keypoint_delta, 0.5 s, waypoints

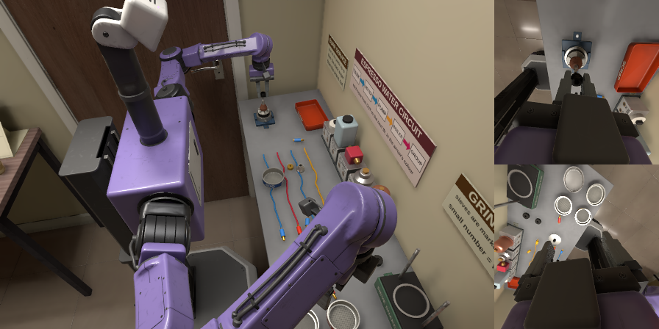R 115 566 230, 0 100 0, -69 0 -73, 94. L 0 747 1091, 1 100 0, 100 -1 1, 22. Base. Camera 888, -6 73 68, 100 9 0

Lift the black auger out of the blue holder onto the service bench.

R500500500 L572518455493501498506500501 B500500500
